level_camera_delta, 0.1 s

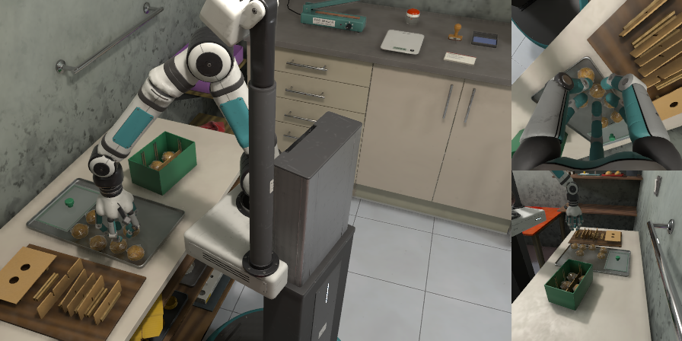R -379 1076 1093, 2 100 0, -92 2 38, 32, tips 0 -24 147, 23 -7 147, 14 19 147, -14 20 146, -23 -8 147. Base. Camera 1223, 0 62 79, 100 0 0

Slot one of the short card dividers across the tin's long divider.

R494506448500498501500t500500500i500500500m500500500r500499500l500500500 B500500500
